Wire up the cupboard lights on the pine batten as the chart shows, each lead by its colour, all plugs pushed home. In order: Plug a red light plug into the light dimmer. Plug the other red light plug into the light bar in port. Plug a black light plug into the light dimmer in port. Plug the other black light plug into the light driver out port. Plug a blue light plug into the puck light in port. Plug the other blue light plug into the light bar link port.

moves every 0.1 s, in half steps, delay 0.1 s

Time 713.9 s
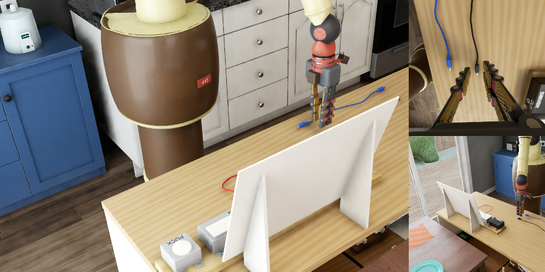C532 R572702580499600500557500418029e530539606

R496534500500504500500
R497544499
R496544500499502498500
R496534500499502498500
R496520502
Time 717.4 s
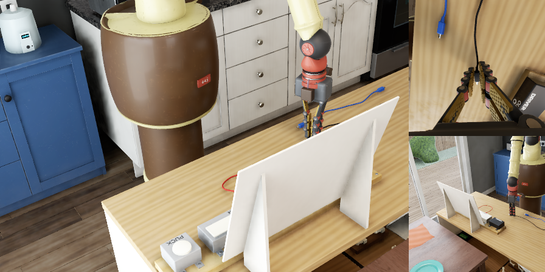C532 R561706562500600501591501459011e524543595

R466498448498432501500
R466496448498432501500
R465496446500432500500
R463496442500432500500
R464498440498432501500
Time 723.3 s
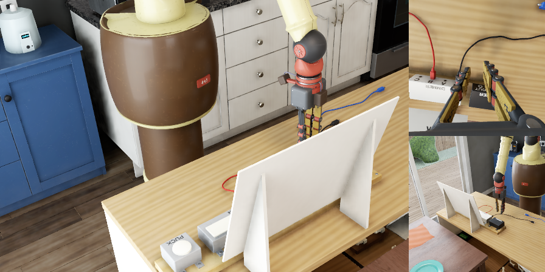C532 R559697549500600499560501580029e518539590

R549500587503426501500
R545498583502426499500
R542496582502426499500
R543496584502426499500
R545498587502428499500
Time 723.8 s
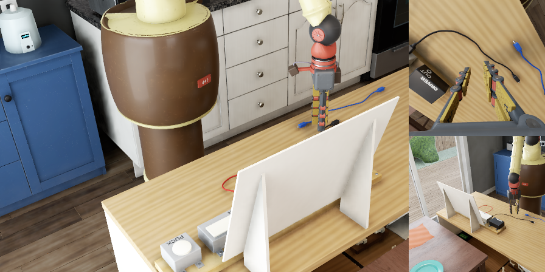C532 R572697572500600500495500600029e527537603

R548500588502430499500
R549504592502432499500
R546512589502442499500
R535520572502460499500
R523520547501478497500
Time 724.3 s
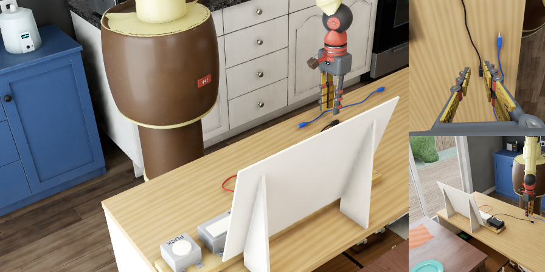C532 R585701596499600500442499581029e536540616

R510508520501490497500
hold
hold
hold
R498498501
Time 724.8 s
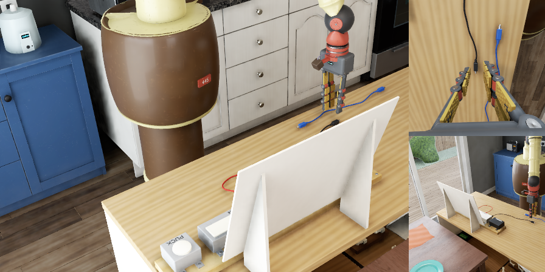C532 R586702597500600501440499580029e537541617

hold
R497512499500504500500
R496530497500506500500
R494544496500506500500
R496544495499506498500
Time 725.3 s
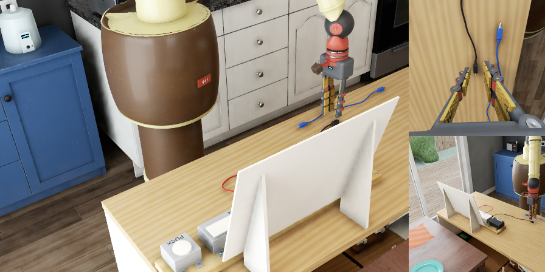C532 R586708597500600501442499582029e539546616

R495536498
R496524500500502500500
R498510501
R498502501
hold
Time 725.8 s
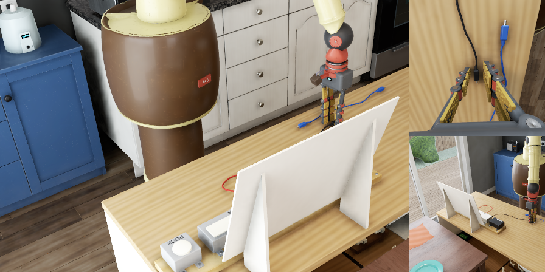C532 R586714597500600501444499583029e541551615

R496496500499500498471
hold
R497498499
hold
hold
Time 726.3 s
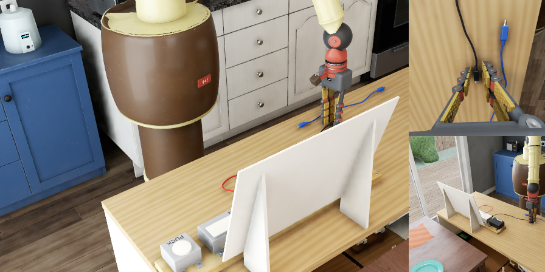C532 R585715596500600500444500583017e541551615

hold
hold
hold
hold
hold
